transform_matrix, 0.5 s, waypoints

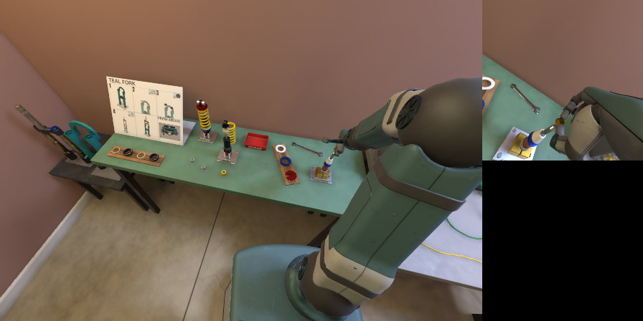R 536 -192 194, 6 -3 -100, 91 -40 6, 5, tips 18 32 107, 19 59 109, 7 45 63. Base. Camera 14 176 798, 60 3 -80, 4 -100 0
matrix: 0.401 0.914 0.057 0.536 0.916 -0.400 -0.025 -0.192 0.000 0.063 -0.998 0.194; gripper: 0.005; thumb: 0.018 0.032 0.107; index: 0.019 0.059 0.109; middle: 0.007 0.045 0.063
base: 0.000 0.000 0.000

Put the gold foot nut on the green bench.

matrix: 0.401 0.914 0.057 0.516 0.916 -0.400 -0.025 -0.203 0.000 0.062 -0.998 0.194; gripper: 0.000; thumb: 0.018 0.038 0.104; index: 0.019 0.051 0.105
